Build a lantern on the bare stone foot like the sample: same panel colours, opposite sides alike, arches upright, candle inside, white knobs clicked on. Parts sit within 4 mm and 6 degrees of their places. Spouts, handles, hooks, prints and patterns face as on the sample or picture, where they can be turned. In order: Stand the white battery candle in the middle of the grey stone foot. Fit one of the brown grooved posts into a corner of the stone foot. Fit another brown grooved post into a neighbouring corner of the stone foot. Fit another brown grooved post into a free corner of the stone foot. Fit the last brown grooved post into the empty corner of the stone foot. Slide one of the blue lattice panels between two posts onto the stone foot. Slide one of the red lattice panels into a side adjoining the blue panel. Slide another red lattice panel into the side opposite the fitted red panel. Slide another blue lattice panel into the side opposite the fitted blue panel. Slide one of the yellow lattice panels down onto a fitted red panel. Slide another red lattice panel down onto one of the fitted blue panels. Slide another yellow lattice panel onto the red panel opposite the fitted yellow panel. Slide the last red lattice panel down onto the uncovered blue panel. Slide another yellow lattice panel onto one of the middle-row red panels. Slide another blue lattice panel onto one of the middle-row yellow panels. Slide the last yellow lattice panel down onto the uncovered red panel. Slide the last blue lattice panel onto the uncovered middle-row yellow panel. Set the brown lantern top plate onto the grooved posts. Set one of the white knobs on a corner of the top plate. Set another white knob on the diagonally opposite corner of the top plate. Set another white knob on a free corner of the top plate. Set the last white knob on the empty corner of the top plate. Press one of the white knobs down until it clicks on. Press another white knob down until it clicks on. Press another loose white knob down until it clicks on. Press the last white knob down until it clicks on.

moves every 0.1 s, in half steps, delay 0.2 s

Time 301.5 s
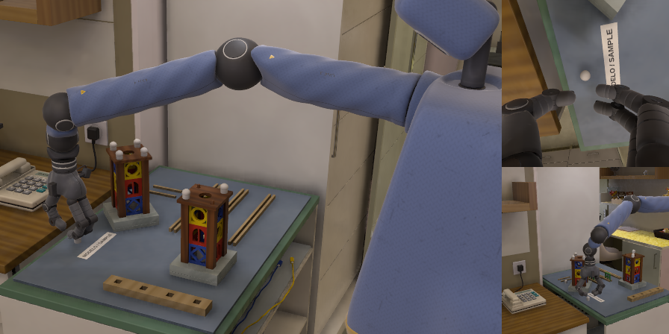C522 R391716651500600500581500442029t500473659i515525660m485525660e497596641

R504522499
R502516496
R502508496
hold
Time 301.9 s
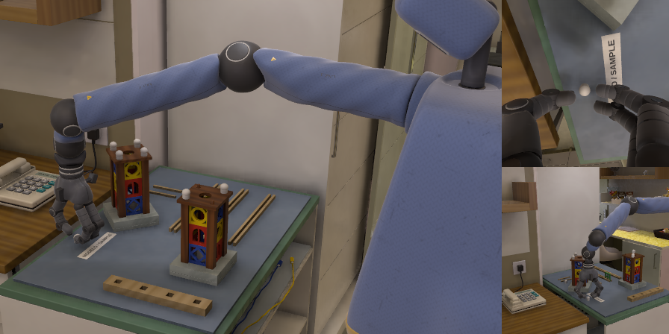C522 R393721654500600500581500442029t500473659i515525660m485525660e499599644

R501498499
hold
Rt500505500i500496500m500495500
Rt500506500i500490500
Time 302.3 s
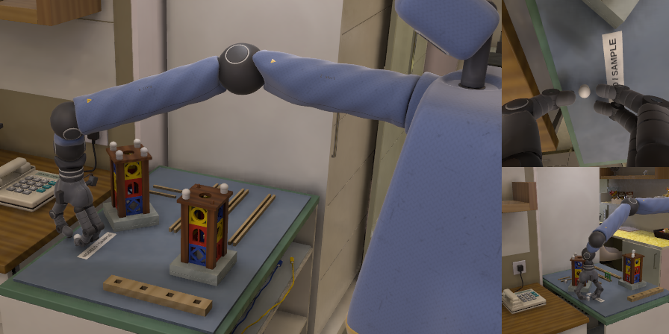C522 R393723654500600500581500442029t500473659i515525660m485525660e498600644

Ri500490500m500495500
Rt500503500i500495500m500495500
Rt500502500i500497500m500495500
Rt500503500
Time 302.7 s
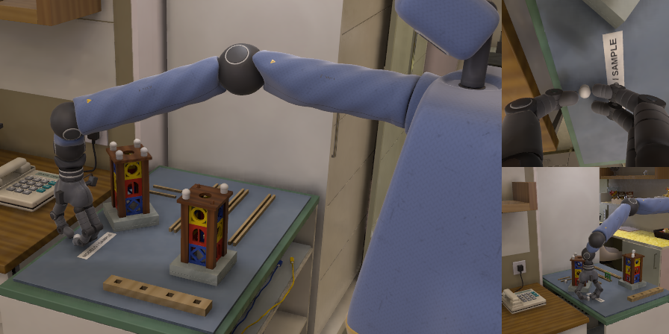C522 R393723654500600500581500442020t500478659i515520660m485521660e498600644

Rt500504500m500497500
Rt500501499i500498499m500498499
Rt500504497i500495498m500495498
Rt500507495i500492496m500493496
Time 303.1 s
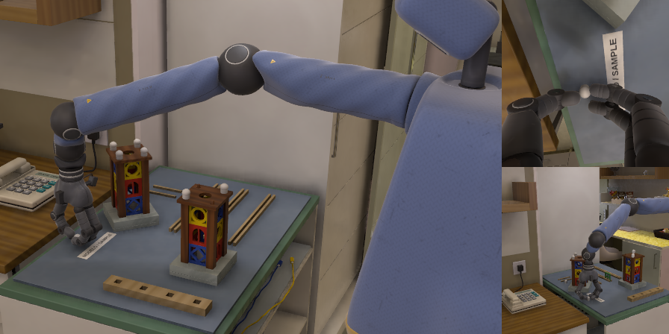C522 R393723654500600500581500442012t500481659i515515660m485516660e498600644

R503496497t500506497i500493497m500495498
R503484497t500505498
R503468497t500502500i500495499m500502502
R506442497t500501500i500496499m500503502
